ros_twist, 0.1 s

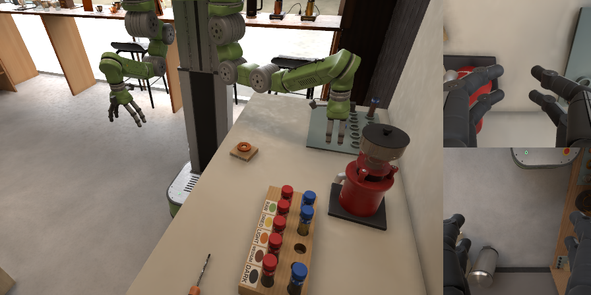R 339 -190 108, 0 0 -100, 0 100 0, 126, tips 18 -74 147, 18 74 147, -18 74 147, -18 -74 147. L 307 666 168, 1 12 -99, -100 5 0, 33, tips 18 25 146, 18 -25 146, -18 -25 146, -18 25 146. Base. Camera 1143 569 711, -74 -29 -61, -34 94 -3

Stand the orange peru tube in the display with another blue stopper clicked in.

right_twist: {linear: {x: 0.000, y: 0.000, z: 0.000}, angular: {x: 0.00, y: 0.00, z: 0.00}}
right_gripper: {position: 0.126}
right_thumb: {thumb_x: 0.000, thumb_y: 0.000, thumb_z: 0.000}
right_index: {index_x: 0.000, index_y: 0.000, index_z: 0.000}
right_middle: {middle_x: 0.000, middle_y: 0.000, middle_z: 0.000}
right_ring: {ring_x: 0.000, ring_y: 0.000, ring_z: 0.000}
left_twist: {linear: {x: -0.230, y: 0.047, z: -0.075}, angular: {x: 0.00, y: 0.00, z: 0.00}}
left_gripper: {position: 0.033}
left_thumb: {thumb_x: 0.000, thumb_y: 0.000, thumb_z: 0.000}
left_index: {index_x: 0.000, index_y: 0.000, index_z: 0.000}
left_middle: {middle_x: 0.000, middle_y: 0.000, middle_z: 0.000}
left_ring: {ring_x: 0.000, ring_y: 0.000, ring_z: 0.000}
cmd_vel: {linear: {x: 0.000, y: 0.000}, angular: {z: 0.00}}
